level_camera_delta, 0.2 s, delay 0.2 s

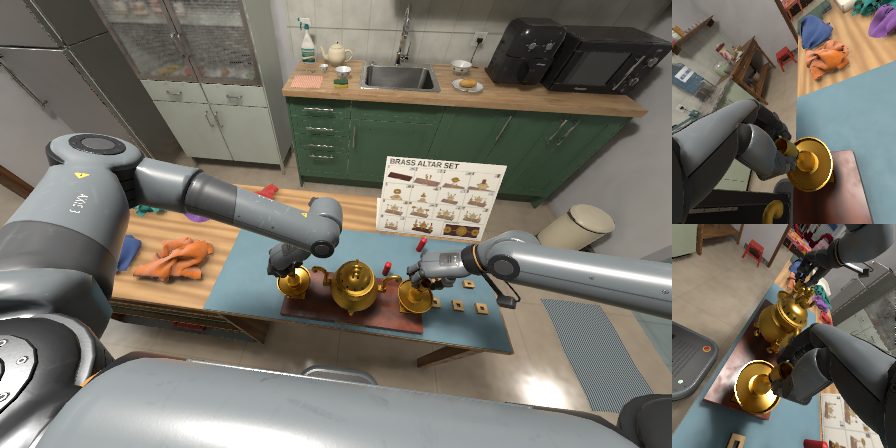R 234 563 229, 0 100 0, -96 0 27, 24, tips 17 27 123, 25 67 125, 6 67 124, -14 42 57. L -128 564 280, -1 100 0, 95 1 32, 24, tips 17 -27 123, 25 -67 124, 6 -68 124, -14 -43 57. Base. Camera 772, 0 80 60, 100 0 0

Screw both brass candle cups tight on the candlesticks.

R500500501500453499506t500497500i500504500m500503500r500499501 L498499500500453500505t501502500i500496500m500496500r500500500 B500500500
